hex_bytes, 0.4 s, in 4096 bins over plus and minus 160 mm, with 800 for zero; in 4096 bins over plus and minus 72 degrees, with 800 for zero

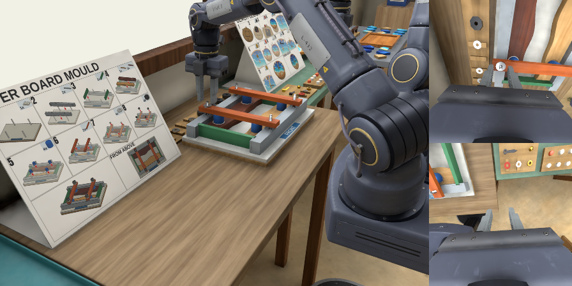R 380 323 1301, 0 100 0, 50 0 87, 36. L -20 403 1083, 0 100 0, 87 0 -49, 31. Base. Camera 515, 0 45 89, 100 0 0

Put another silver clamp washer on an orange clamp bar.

800800800800800800AB77496F670F8027FE560AF3800800800
